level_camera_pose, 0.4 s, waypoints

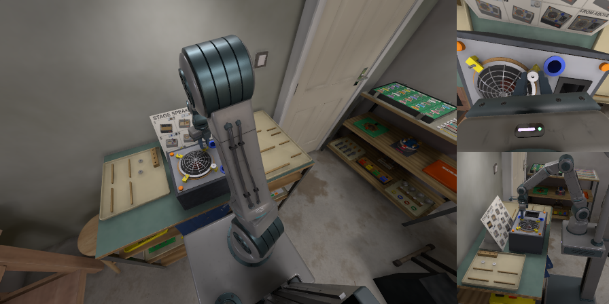R -115 546 499, -1 100 0, 80 1 60, 23. Base. Camera 1598, 0 77 64, 100 0 0
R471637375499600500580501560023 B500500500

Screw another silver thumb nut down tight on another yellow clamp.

R471636375499600500579501561038
